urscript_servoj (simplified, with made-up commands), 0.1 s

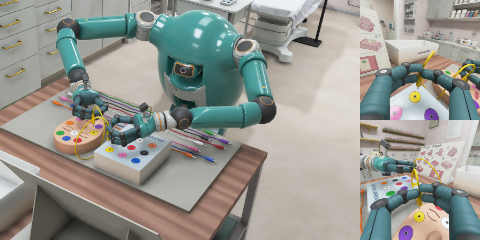R joints 99 68 -80 97 101 10 76, 682 -55 125, 64 77 -6, 77 -64 5, 0, tips 0 -9 130, 12 6 130, -12 9 132. L joints 90 55 -56 83 -104 9 -81, 750 47 139, 71 -70 -10, -70 -71 9, 0, tips 0 10 130, 12 -3 131, -12 -11 130. Torso joints 391. Base. Camera 1681 721 912, -77 -36 -53, -47 88 9
right: servoj([1.7206, 1.1842, -1.3924, 1.7010, 1.7574, 0.1771, 1.3235])
right: rq_move(255)
right: set_thumb([0.000, -0.009, 0.130])
right: set_index([0.012, 0.006, 0.130])
right: set_middle([-0.012, 0.009, 0.132])
left: servoj([1.5697, 0.9607, -0.9809, 1.4447, -1.8219, 0.1653, -1.4192])
left: rq_move(255)
left: set_thumb([0.000, 0.010, 0.130])
left: set_index([0.012, -0.003, 0.131])
left: set_middle([-0.012, -0.011, 0.130])
set_torso([0.391])
set_base([0.000, 0.000, 0.0000])

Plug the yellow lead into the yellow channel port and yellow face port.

right: servoj([1.7031, 1.1666, -1.4085, 1.6921, 1.7615, 0.1992, 1.2764])
right: set_thumb([0.000, -0.002, 0.125])
right: set_index([0.012, 0.003, 0.127])
right: set_middle([-0.012, 0.000, 0.127])
left: servoj([1.5539, 0.9603, -1.0078, 1.4354, -1.7857, 0.1150, -1.4607])
left: set_thumb([0.000, 0.000, 0.123])
left: set_index([0.012, 0.006, 0.126])
left: set_middle([-0.012, -0.003, 0.127])
set_base([0.000, 0.000, -0.0001])
